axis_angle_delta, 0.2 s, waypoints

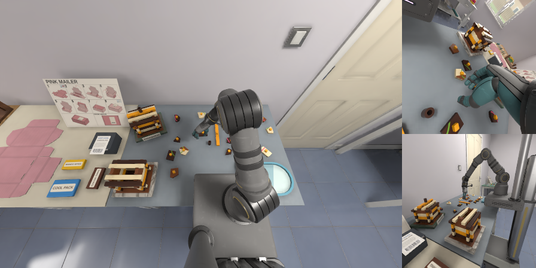R 393 158 106, 4 2 -100, -36 93 1, 28, tips 12 19 105, 17 59 105, 3 60 105. Base. Head 0 58. Camera 8 159 744, 53 0 -85, 0 -100 0

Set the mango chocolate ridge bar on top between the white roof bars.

position: 5.6 -8.3 -2.5; rotation: -0.05 0.11 -0.99 16.8; thumb: 0.0 0.0 0.0; index: 0.0 0.0 0.0; middle: 0.0 0.0 0.0
base: 0.0 0.0 0.0
head: -0.1 -0.3
